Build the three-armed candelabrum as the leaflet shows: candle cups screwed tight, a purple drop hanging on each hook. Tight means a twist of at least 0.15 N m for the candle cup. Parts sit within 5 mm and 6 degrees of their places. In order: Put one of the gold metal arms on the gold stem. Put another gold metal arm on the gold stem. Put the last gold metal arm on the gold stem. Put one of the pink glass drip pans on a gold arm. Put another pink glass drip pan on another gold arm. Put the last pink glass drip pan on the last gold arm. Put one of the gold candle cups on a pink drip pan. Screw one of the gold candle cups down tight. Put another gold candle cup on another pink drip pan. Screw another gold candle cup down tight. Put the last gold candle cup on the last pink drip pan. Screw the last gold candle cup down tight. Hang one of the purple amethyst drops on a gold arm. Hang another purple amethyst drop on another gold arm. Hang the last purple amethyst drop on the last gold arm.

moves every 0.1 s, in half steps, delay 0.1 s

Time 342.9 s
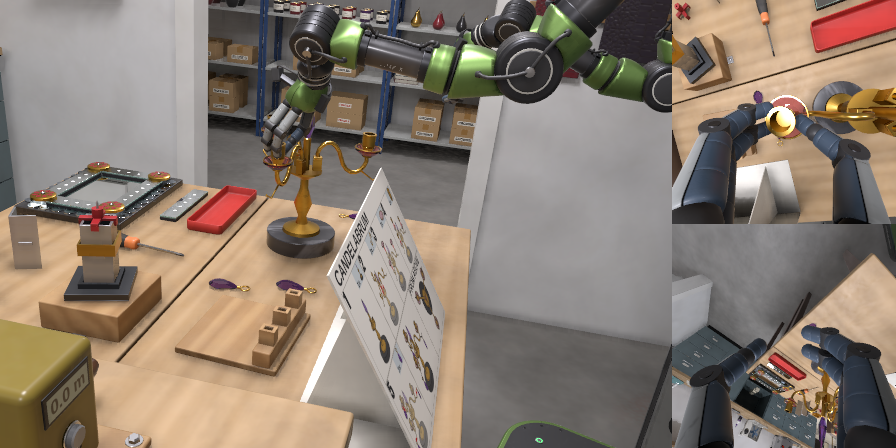C522 R568565635464591519544534417038t500472646i512527646m488527646e677543593 L478580539461591512566519573020t500519645i512480647m488483646e574526505

L500498494503644500500
L502498496500636500500
L503496497500602500500
L507496499499558499500
hold
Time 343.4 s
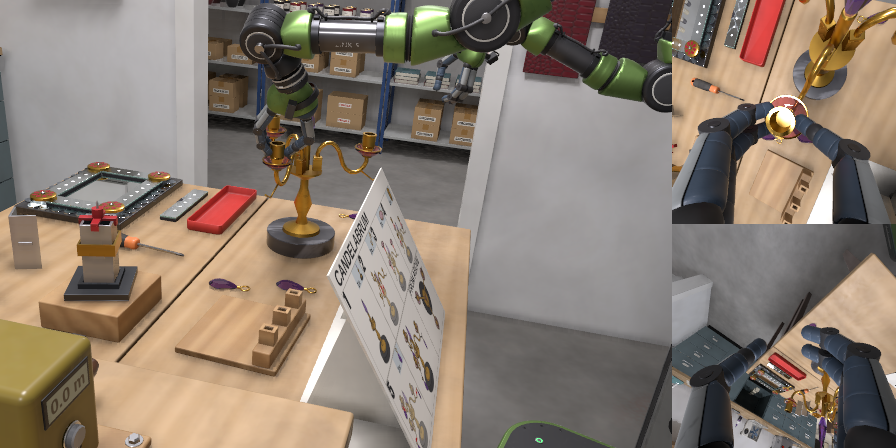C522 R567565635464591519544534417038t500472646i512527646m488527646e678544593 L478580539484590539598519497020t500519645i512481647m488483646e555508506

hold
L507498502
hold
hold
hold
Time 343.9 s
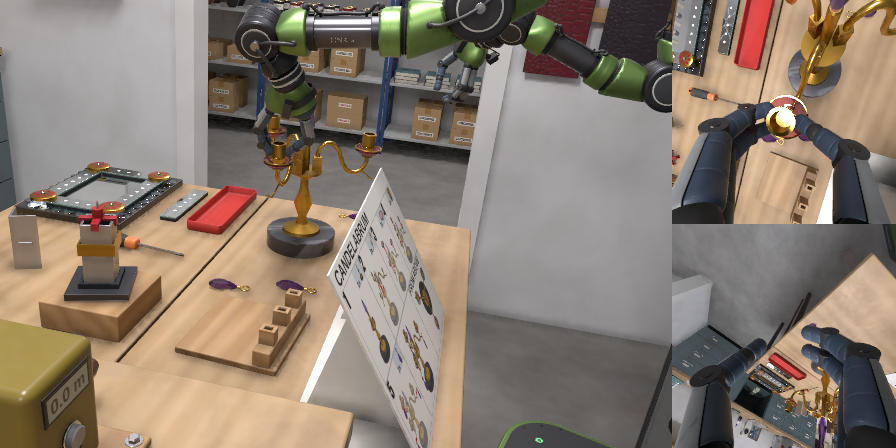C522 R568565635464591519544535417038t500472646i512527646m488527646e678544593 L478580538484591539598519496020t500519645i512481647m488483646e554507506

L505498503499496499500t500496499i500505499m500504499
L505498503499484499500t500499500i500501500m500501500
L507498505499448499500t500501500i500499500m500499500
L508498506499412499500t500503500i500497500m500497500
L510498508497386497500t500503500i500496500m500497500
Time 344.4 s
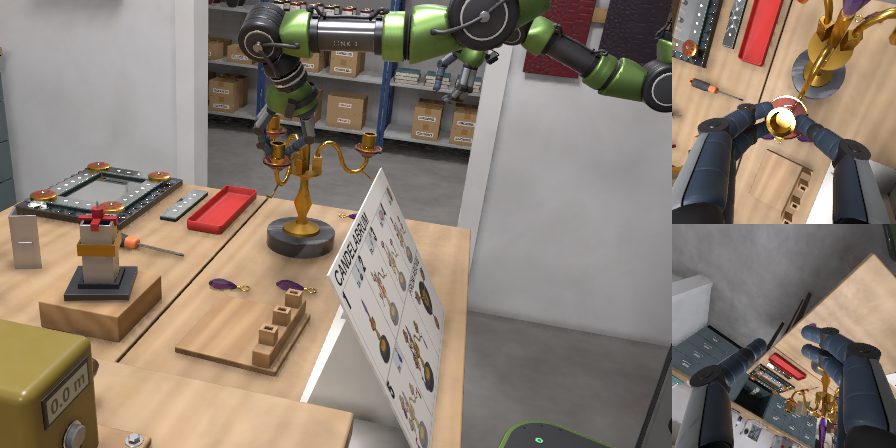C522 R568565635464591519544534417038t500472646i512527646m488527646e678544593 L478580539476591534597518519024t500521645i512480647m488480647e560514506

L510496508499376496500i500497500
L508496506500372497500
L505498506500372497500m500498500
L503498506500372497500
L501498507500372497500
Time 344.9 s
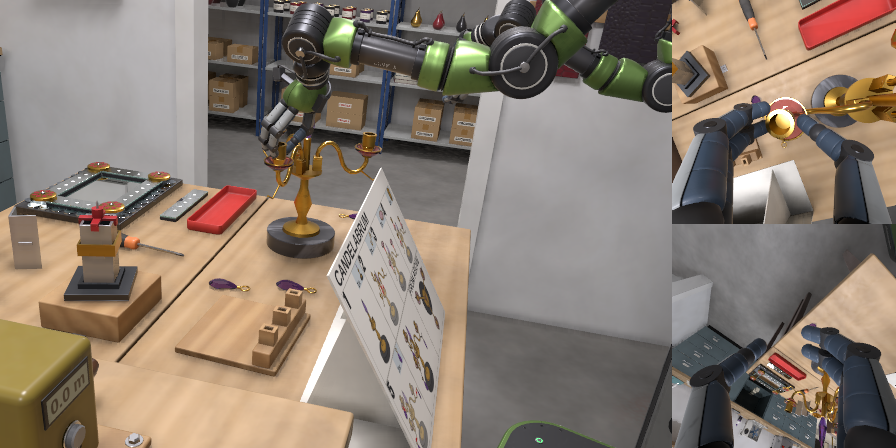C522 R568565635464591519544535417038t500472646i512527646m488527646e678544593 L478580539462592501545517588029t500523645i512477647m488478647e577528507

L501498507501372499500t500501500
L501498507500374500500
L500498506499374499500
L498498504499374499500
L496498504499372499500
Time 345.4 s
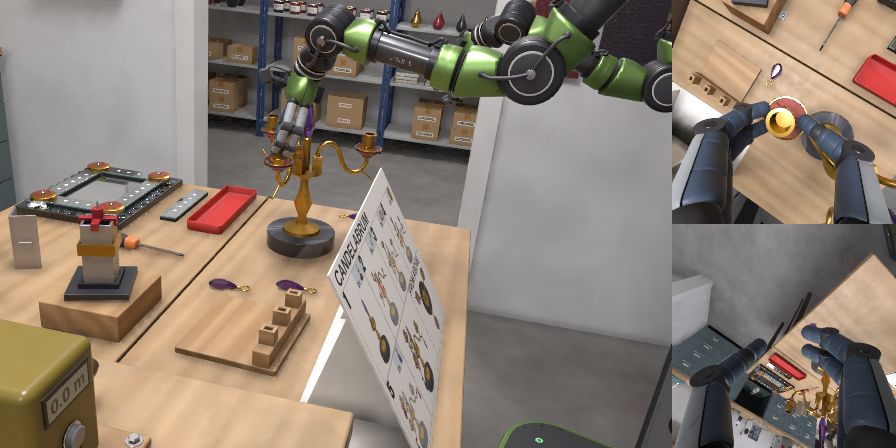C522 R568565635464591519544535417038t500472646i512527646m488527646e678544593 L478580540478593470458518589030t500524645i512477647m488477647e580529513

L494496503497380500500t500501501
L496496501499414501500
L500496500499454501500
hold
hold
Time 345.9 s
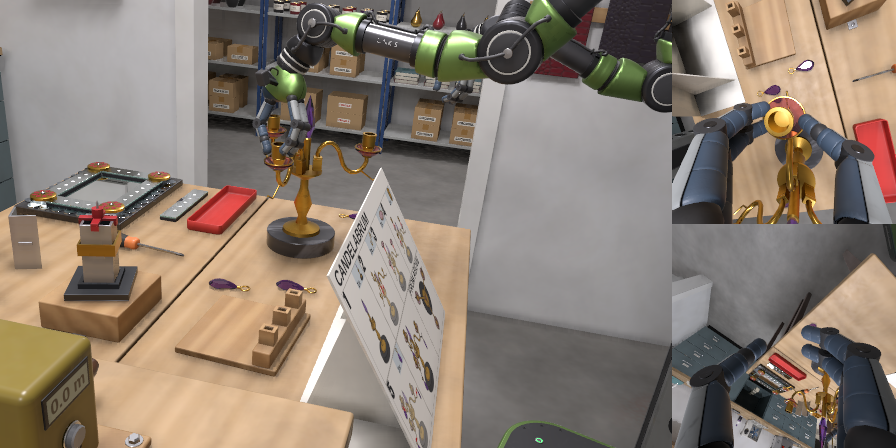C522 R568565635464591519544534417038t500472646i512527646m488527646e678544593 L477580540498593463417519552031t500525646i512477647m488477647e574523519

hold
hold
hold
Lt500495500i500505500m500504500
L503498500500502500500t500494500m500505500
